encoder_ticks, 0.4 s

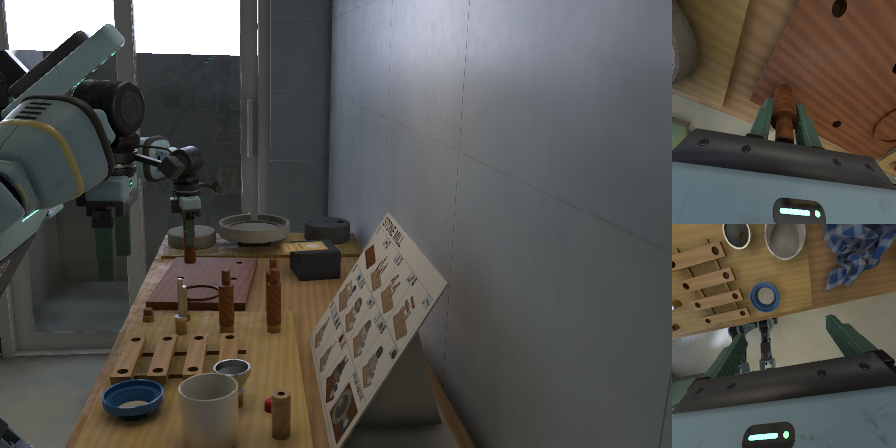R joints 142 67 -75 121 -63 114 -119, 372 -317 1078, -1 -1 -100, 1 -100 1, 110. L joints 132 90 -101 115 90 -90 38, 395 485 882, 1 0 -100, 24 -97 0, 29. Torso joints 356. Base. Camera 560 -1230 1358, 12 96 -24, 99 -12 3
3660,2806,1192,3430,1330,3347,697,110,3555,3074,897,3351,3074,1021,2480,29,356,0,0,2048

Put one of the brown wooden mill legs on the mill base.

3660,2806,1192,3430,1330,3347,697,110,3555,3074,897,3351,3074,1021,2480,47,356,0,0,2048
